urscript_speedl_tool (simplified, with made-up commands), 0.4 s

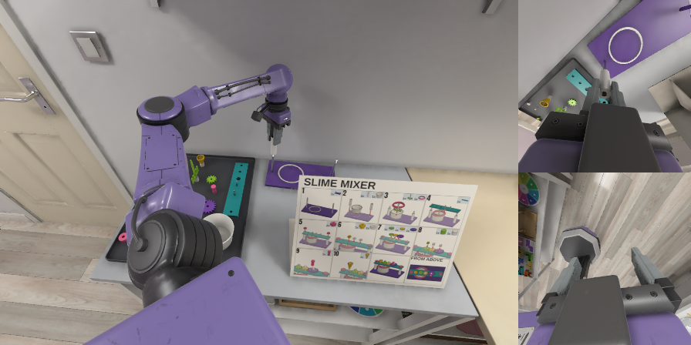R 452 408 -243, 0 100 0, 53 0 -85, 94. L 53 491 632, 0 100 0, 59 0 -81, 21. Base. Head 58 46. Camera 672, 0 72 69, 100 0 0

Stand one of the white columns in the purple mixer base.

right: speedl(in_tool([0.000, 0.000, 0.000, 0.00, 0.00, 0.00]), a=5)
right: rq_move(0)
left: speedl(in_tool([0.000, 0.000, 0.017, 0.00, 0.00, 0.00]), a=5)
left: rq_move(231)
set_base([0.000, 0.000, 0.000])
set_head([0.00, 0.00])
